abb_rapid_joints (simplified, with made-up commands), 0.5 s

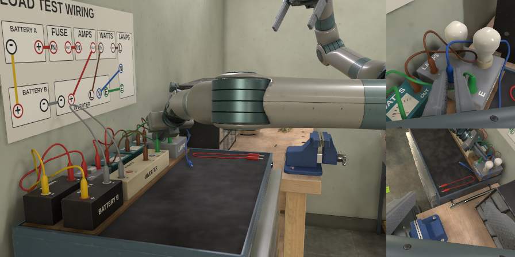R joints 117 66 -46 108 -49 105 -171, 392 -315 427, 33 55 -77, 86 -51 0, 128. L joints 95 29 -101 91 -107 23 23, 794 -28 76, 54 -68 -50, -78 -62 0, 11. Torso joints 677. Base. Camera 362 1097 344, 26 -94 -20, -96 -27 -1
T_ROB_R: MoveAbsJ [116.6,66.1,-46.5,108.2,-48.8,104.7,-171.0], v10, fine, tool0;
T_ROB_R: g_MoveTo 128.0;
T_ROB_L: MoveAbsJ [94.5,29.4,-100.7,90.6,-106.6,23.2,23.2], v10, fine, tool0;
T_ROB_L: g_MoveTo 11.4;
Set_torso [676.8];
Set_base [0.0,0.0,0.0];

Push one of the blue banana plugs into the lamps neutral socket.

T_ROB_R: MoveAbsJ [116.6,66.2,-46.4,108.3,-48.7,104.7,-171.0], v10, fine, tool0;
T_ROB_L: MoveAbsJ [94.7,29.2,-100.7,90.7,-106.8,23.6,23.6], v10, fine, tool0;
T_ROB_L: g_MoveTo 26.4;
